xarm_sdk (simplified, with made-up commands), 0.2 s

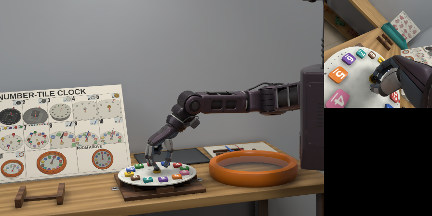R 556 -148 842, 2 1 -100, 81 58 2, 18, tips 12 23 104, 20 54 104, 6 54 104, -8 34 56, -18 33 50. Base. Camera -86 1244 1276, 40 -90 -17, -91 -40 -4
arm.set_servo_cartesian([555.9, -148.4, 841.6, 178.7, 0.1, 125.8])
arm.set_gripper_position(191)
arm.move_thumb(12.2, 23.1, 104.1)
arm.move_index(19.8, 53.8, 104.4)
arm.move_middle(5.5, 53.8, 104.0)
arm.move_ring(-8.1, 33.8, 55.7)
arm.move_little(-18.2, 33.3, 49.6)
base.move(0.0, 0.0, 0.0)

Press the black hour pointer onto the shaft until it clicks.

arm.set_servo_cartesian([553.8, -150.2, 830.2, 179.9, -0.1, 125.8])
arm.set_gripper_position(218)
arm.move_thumb(12.1, 23.0, 104.0)
arm.move_index(19.8, 55.8, 106.5)
arm.move_middle(5.0, 56.2, 106.1)
arm.move_ring(-9.0, 33.8, 55.3)
arm.move_little(-18.1, 33.3, 49.7)
base.move(0.2, 0.1, 0.0)
